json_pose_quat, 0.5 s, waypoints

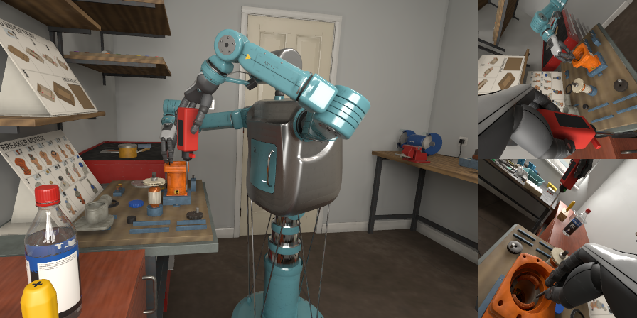R 482 -91 181, 0 6 -100, 50 86 5, 0, tips 15 38 124, 25 52 126, 7 54 126. L 505 259 330, 33 9 -94, -26 97 0, 36, tips 16 -20 124, 21 -71 126, 4 -72 125. Base. Camera 693 963 392, -42 -89 -19, -91 42 3
{"right": {"position": [0.482, -0.091, 0.181], "rotation": [0.010, -0.259, -0.965, -0.029], "gripper": 0.000, "thumb": [0.015, 0.038, 0.124], "index": [0.025, 0.052, 0.126], "middle": [0.007, 0.054, 0.126]}, "left": {"position": [0.505, 0.259, 0.330], "rotation": [0.173, -0.128, 0.976, 0.024], "gripper": 0.036, "thumb": [0.016, -0.020, 0.124], "index": [0.021, -0.071, 0.126], "middle": [0.004, -0.072, 0.125]}, "base": [0.000, 0.000, 0.000]}

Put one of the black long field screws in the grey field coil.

{"right": {"position": [0.481, -0.092, 0.179], "rotation": [0.009, -0.259, -0.966, -0.030], "thumb": [0.016, 0.042, 0.123], "index": [0.023, 0.051, 0.126], "middle": [0.006, 0.052, 0.125]}, "left": {"position": [0.504, 0.258, 0.331], "gripper": 0.022, "thumb": [0.017, -0.046, 0.117], "index": [0.020, -0.053, 0.121], "middle": [0.004, -0.063, 0.122]}}
